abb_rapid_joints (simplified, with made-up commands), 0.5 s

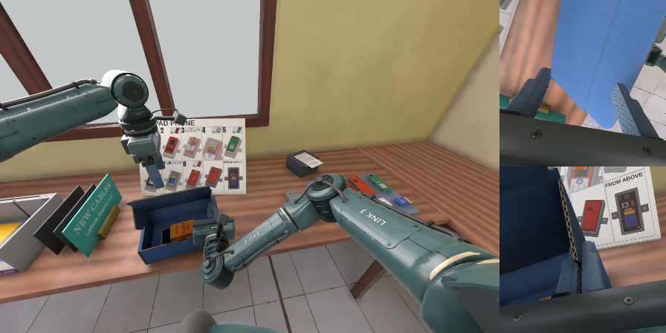R joints 71 9 -119 97 -18 -97 123, 522 0 105, 100 -1 -6, -2 -99 -10, 2. L joints 98 26 -85 79 95 -99 -30, 527 118 257, 1 -1 -100, -99 -10 -1, 72. Torso joints 417. Base. Head -14 35. Camera 114 -22 541, 79 -20 -58, -25 -97 0
T_ROB_R: MoveAbsJ [70.8,9.1,-118.5,97.0,-18.0,-97.1,123.5], v10, fine, tool0;
T_ROB_R: g_MoveTo 2.1;
T_ROB_L: MoveAbsJ [97.9,25.8,-85.0,78.8,95.4,-98.9,-30.4], v10, fine, tool0;
T_ROB_L: g_MoveTo 71.9;
Set_torso [416.6];
Set_base [0.0,0.0,0.0];
Set_head [-14.3,35.5];

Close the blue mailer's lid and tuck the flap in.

T_ROB_R: MoveAbsJ [70.6,9.3,-118.3,97.1,-17.4,-96.8,123.7], v10, fine, tool0;
T_ROB_R: g_MoveTo 0.0;
T_ROB_L: MoveAbsJ [97.3,25.1,-85.4,77.5,94.7,-98.9,-33.1], v20, fine, tool0;
Set_base [0.1,-0.1,0.0];
